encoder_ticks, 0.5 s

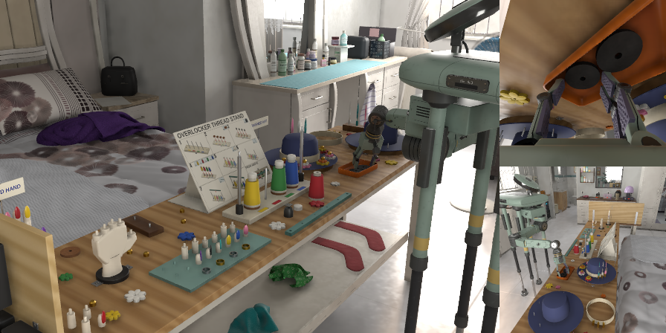R joints 85 88 -91 109 -109 73 -126, 724 -279 29, 37 -13 -92, 46 89 5, 62. Torso joints 615. Base. Camera -827 1458 786, 76 -56 -32, -59 -81 0
3021,3046,1012,3285,810,2882,611,62,615,0,0,2048

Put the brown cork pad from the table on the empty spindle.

3021,3091,1067,3307,876,2925,602,62,616,0,0,2048
